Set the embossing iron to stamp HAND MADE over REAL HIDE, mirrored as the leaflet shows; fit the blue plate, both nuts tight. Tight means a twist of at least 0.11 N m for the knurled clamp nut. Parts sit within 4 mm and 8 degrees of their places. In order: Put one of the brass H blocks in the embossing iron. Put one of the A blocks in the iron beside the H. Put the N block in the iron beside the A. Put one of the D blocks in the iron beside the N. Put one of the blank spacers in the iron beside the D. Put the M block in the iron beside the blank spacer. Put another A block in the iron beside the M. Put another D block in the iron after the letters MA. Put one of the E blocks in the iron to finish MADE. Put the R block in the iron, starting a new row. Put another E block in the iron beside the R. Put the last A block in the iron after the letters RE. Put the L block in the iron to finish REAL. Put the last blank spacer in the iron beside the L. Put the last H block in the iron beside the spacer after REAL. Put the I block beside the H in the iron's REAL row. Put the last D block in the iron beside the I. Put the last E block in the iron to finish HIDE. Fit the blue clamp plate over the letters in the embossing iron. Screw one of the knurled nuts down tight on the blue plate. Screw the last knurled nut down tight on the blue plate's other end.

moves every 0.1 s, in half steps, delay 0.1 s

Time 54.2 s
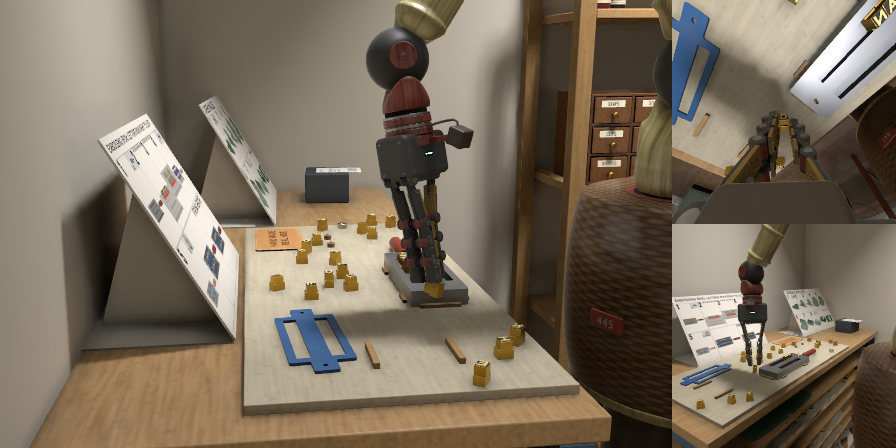C513 R530569485513599490567499574014e582421517

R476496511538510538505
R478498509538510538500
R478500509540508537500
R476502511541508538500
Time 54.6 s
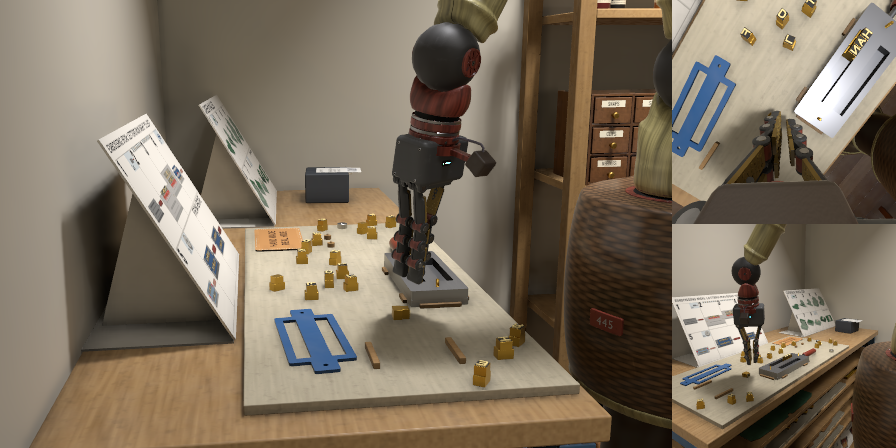C513 R524569488486598517573499569007e590419510

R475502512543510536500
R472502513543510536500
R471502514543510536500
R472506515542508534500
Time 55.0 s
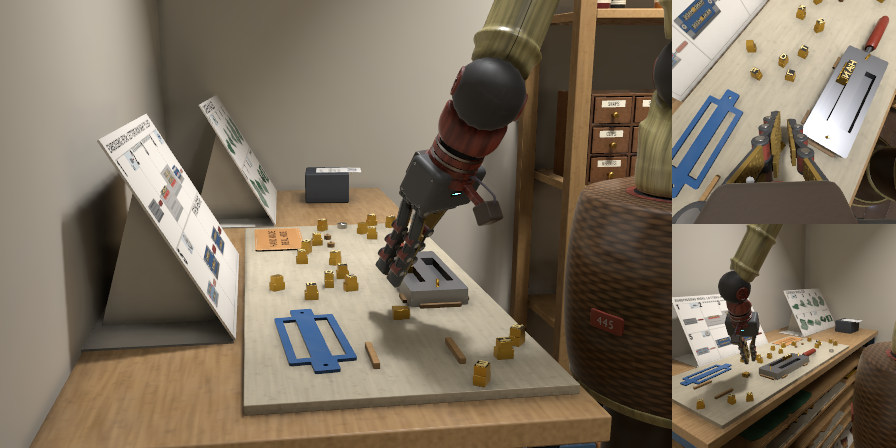C513 R519570490465582545577498563009e591427499

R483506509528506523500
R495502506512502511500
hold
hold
